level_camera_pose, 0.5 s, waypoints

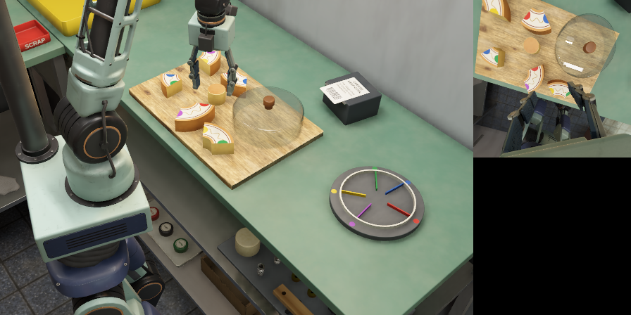R -45 875 1121, 1 100 -1, 96 -1 -29, 76. Base. Camera 1054, 1 71 70, 100 -1 0
R489719530501600499596499471076 B500500500

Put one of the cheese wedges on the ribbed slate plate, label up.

R462731571501600500597499526076
